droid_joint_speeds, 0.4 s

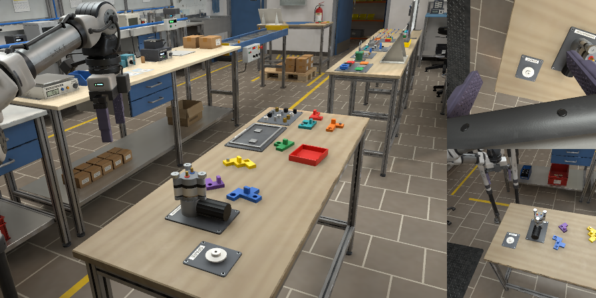R joints 70 109 -55 123 126 -106 64, 555 -12 357, 0 0 -100, 0 100 0, 110. Torso joints 665. Base. Camera 784 -816 628, 1 92 -39, 100 -3 -4

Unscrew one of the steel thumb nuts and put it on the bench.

[0.00, 0.00, 0.00, 0.00, 0.00, 0.00, 0.00, 0.00, 0.000, 0.016, 0.117, -0.116]
